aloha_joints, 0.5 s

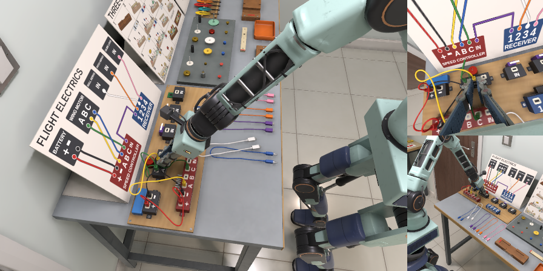R joints -19 43 -12 107 -50 -1 62, 649 76 56, 53 0 -85, 0 -100 1, 12. Torso joints 358. Base. Camera 478 473 764, 8 -57 -82, -99 -13 -1
[-0.324, 0.747, -0.202, 1.867, -0.864, -0.024, 1.082, 0.08, 0.358, 0.000, 0.000, 0.000]

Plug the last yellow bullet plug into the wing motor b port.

[-0.316, 0.731, -0.189, 1.876, -0.867, -0.013, 1.078, 0.09, 0.358, 0.000, 0.000, 0.000]
